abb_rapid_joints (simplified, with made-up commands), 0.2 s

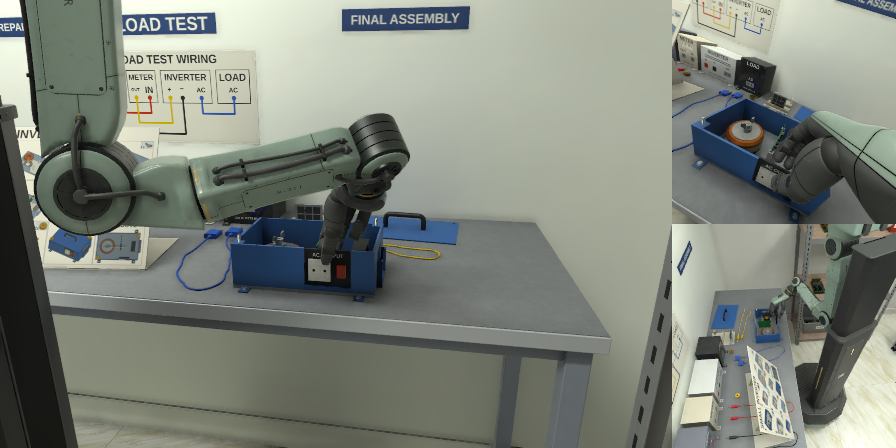R joints 0 -11 112 47 -95 -55, 357 166 82, -23 22 -95, 39 91 11, 18, tips 19 38 149, 31 74 150, 8 75 150, -14 49 78. Torso joints 744. Base. Camera 170 -611 381, 24 92 -30, 97 -25 0
MoveAbsJ [0.5,-11.1,112.1,46.6,-95.3,-55.5], v10, fine, tool0;
g_MoveTo 17.5;
Set_thumb [19.2,37.8,148.6];
Set_index [30.9,74.2,149.6];
Set_middle [8.5,74.8,150.2];
Set_ring [-13.5,48.6,78.1];
Set_torso [743.7];
Set_base [0.0,0.0,0.0];

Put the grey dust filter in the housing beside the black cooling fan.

MoveAbsJ [0.5,-11.0,112.6,46.7,-95.7,-55.1], v20, fine, tool0;
Set_thumb [19.2,37.6,148.5];
Set_index [31.0,74.2,149.6];
Set_middle [8.5,74.9,150.2];
Set_ring [-13.5,48.5,79.0];
Set_base [-0.1,0.0,0.0];
